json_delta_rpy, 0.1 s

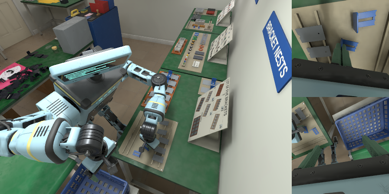R 469 -312 311, 0 0 -100, 0 -100 0, 110. L 506 -54 31, 0 1 -100, -98 17 0, 1. Base. Camera 729 -397 923, -39 56 -73, 84 54 -3

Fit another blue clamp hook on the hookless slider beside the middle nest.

{"left": {"position": {"x": -0.8, "y": 2.7, "z": 8.0}, "rotation": {"roll": 0.0, "pitch": 0.0, "yaw": 0.5}, "grip": 0.00}}
